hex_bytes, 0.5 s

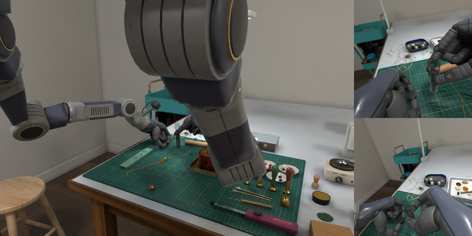R 6 327 914, -69 67 27, 35 -2 94, 3, tips 15 35 124, 16 61 125, 7 45 63, -10 44 56, -22 42 51. L -38 401 938, 44 88 -17, -35 0 -94, 7, tips 18 -31 107, 18 -61 108, 6 -45 63, -10 -43 56, -22 -42 51. Camera 401, 0 29 96, 100 0 0

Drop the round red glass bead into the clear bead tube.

800800800800800800FFF800800800800800800800800800800800800800800800800800800800800800D507F68758137EC77A81380080782180180880D7FE80D81A
